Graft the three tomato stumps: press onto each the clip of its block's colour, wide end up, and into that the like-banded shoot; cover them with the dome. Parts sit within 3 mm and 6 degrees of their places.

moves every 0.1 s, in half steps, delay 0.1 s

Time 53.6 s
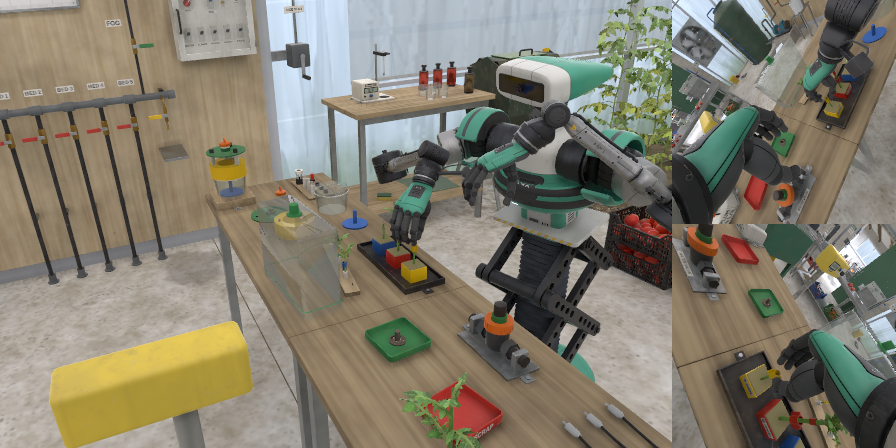C525 R543655562493600499447495415020t515529624i521565625m504564625r488575622l472579609e535640659 L578617528494600496598505481058t515490625i521417626m504417626r488416622l472415609e671618507

Rt501514499i500487498m500486497l500498500
Ri499487498
Ri499492498
hold
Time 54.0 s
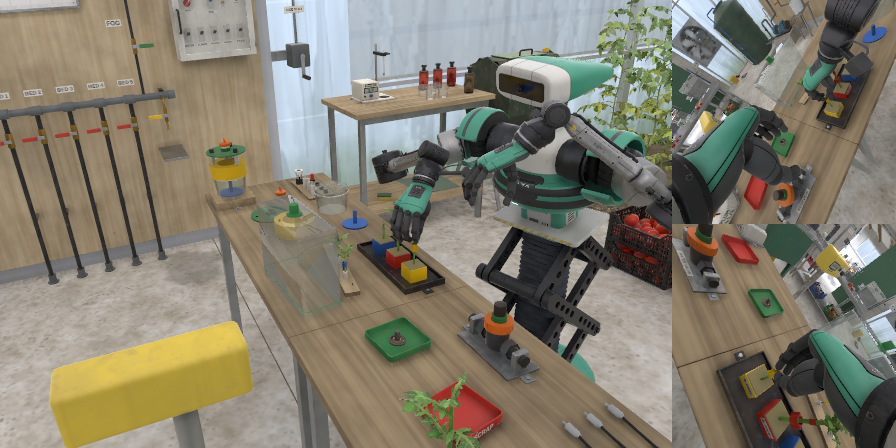C525 R543655562493600499447495415000t516541624i521552624m504551622r488573622l472576609e535640659 L578617528494600496598505481058t515490624i521417626m504417626r488416622l472415609e671618507

hold
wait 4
R501500502500502500500
R501500502500504500500
R502502499500508500500
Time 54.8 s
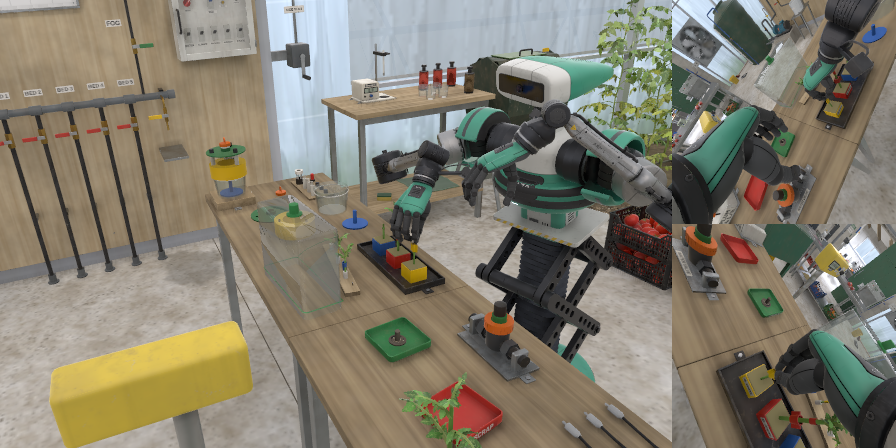C525 R543655562493600499446495416000t516541624i521552624m504550622r488573622l472576609e535640659 L578617528494600496598505481058t515490625i521417626m504417626r488416622l472415609e671618507

R502502499500512500500
R500502500499510498500
R500502500497506499500
R501506502
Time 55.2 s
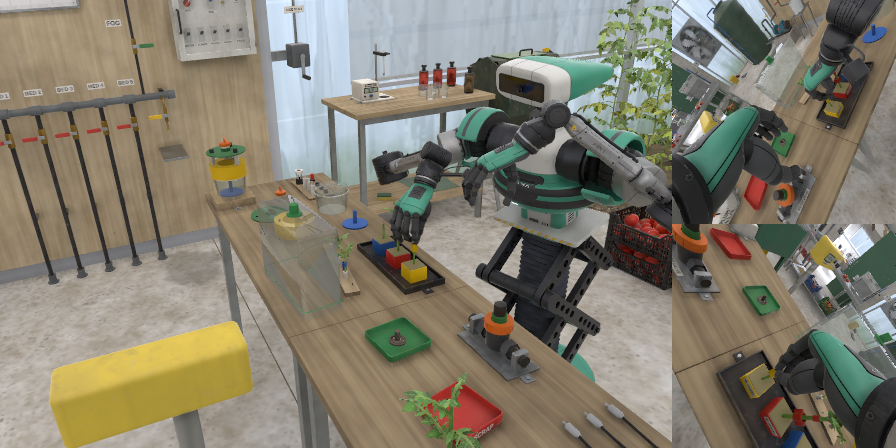C525 R543656562493600498440495420000t516541624i521552624m504550622r488573622l472576609e535641658 L578617528494600496598505481058t515490625i521417626m504417626r488416622l472415609e671618507

R501510502
R501514502
R501522502i500495498
R501528502t500504499i500494497
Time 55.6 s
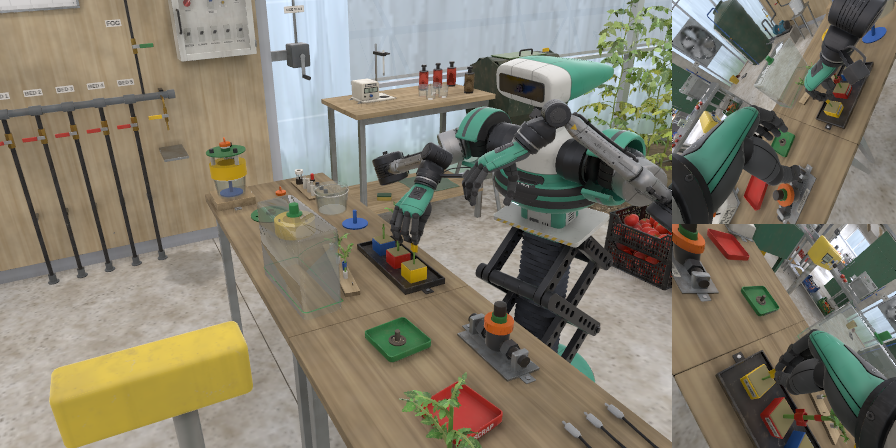C525 R544656562493600497440493420000t516541624i521551623m504550622r488573622l472576609e536641659 L579617528494600496598505481058t515490625i521417626m504417626r488416622l472415609e671618507

R500532500t500507498i500492496
R498532501t501509498i500491496
R498532501t501510497i499490496
R498534501t501511497
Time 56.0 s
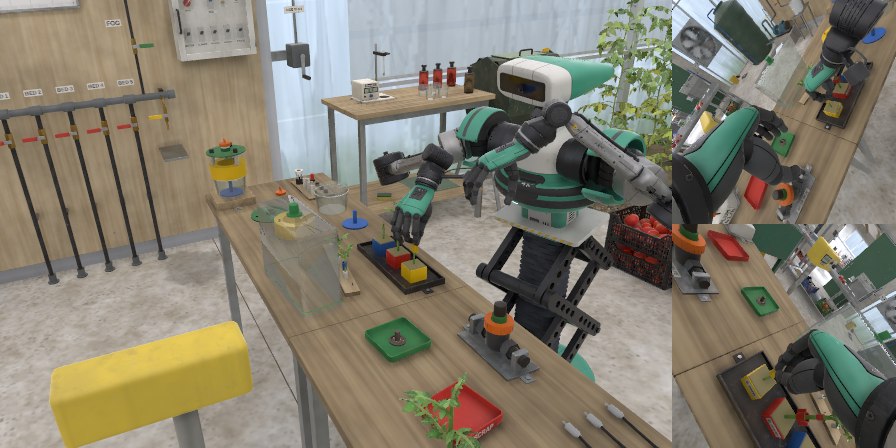C525 R544657562492600496440492420000t515542624i522551623m504550622r488573622l472576609e536642659 L579616528494600496598505481058t515490625i521417626m504417626r488416622l472415609e671618507

R496534500506500499500t502512496i498492497
Ri499494498
Rt504513495i499496499
R495532503t503510496i500497499
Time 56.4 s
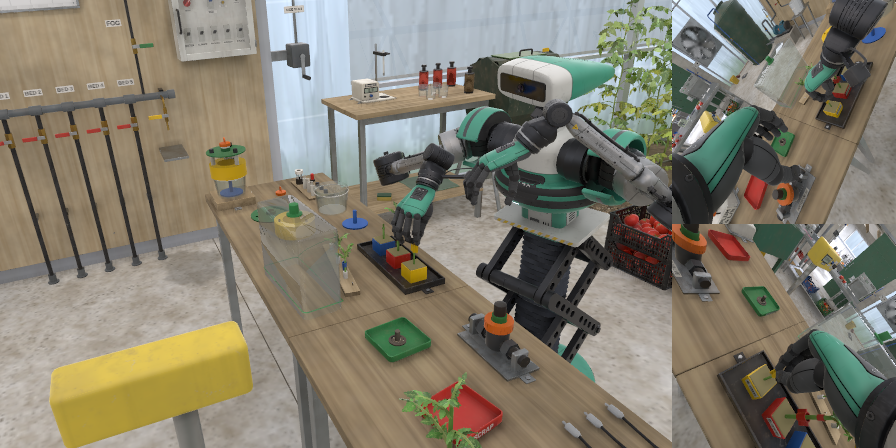C525 R544657562492600497440493420000t514543624i521551623m504551622r488573622l472576609e536642658 L579616528494600496598505481058t515490624i521417626m504417626r488416622l472415609e671619507

R495524503t501503499i500499500
R494514501t500498500i500501500m500501500r500501500l500501500
R494508501t499497500i500503500m500502500r500502500l500502500
R496500502t499497500i500504501m500503500r500503500l500503500e498492501
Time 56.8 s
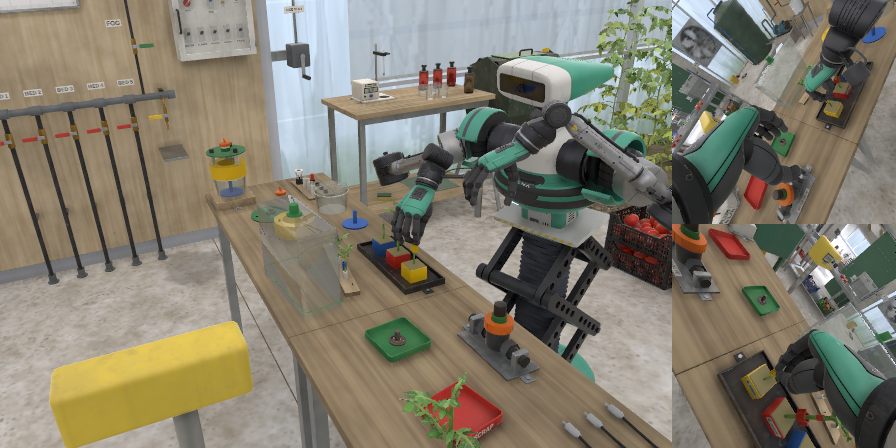C525 R544657562493600498440494420000t514541623i521551623m504552622r488573622l472577609e536642658 L579617528494600496598505481058t515490625i521417626m504417626r488416622l472415609e671619507

R497490504t500496500i501505501m500503500r500503500l500503500e497488499
R498478501t500492500i500508501m500506501r500505500l500505500e497486495
R495458491t500487500i500514501m500513502r500510500l500510500e498480483
R489444483t500483501i500518502m500518503r500514500l500513499e498472474
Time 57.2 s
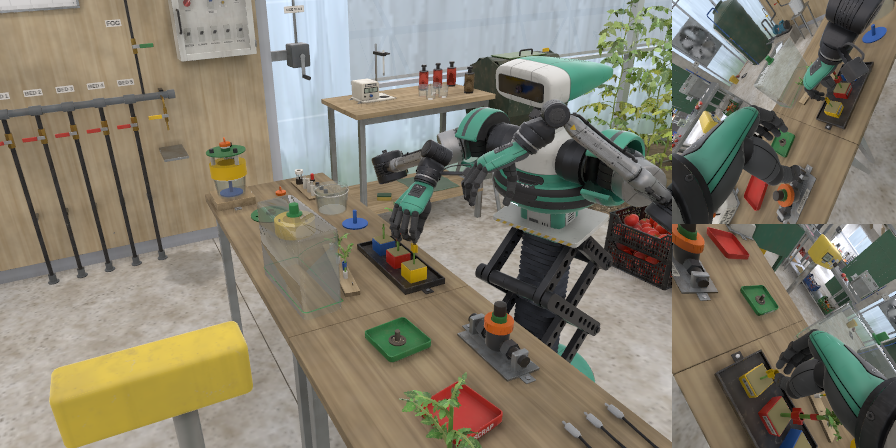C525 R543652562493600499440495420013t514532623i521561624m504560623r488580622l472585609e535638656 L578617528494600496598505481058t515490625i521417626m504417626r488416622l472415609e670618507

R481436481t501482501i500520501m500520502r500516500l500513496
R470438482t501484501i500516501m500517501r500514499l500510496
R459454495501494502500i500508500m500510500r500507499l500506497
R448478514502484504500i500503500r500501500l500503499
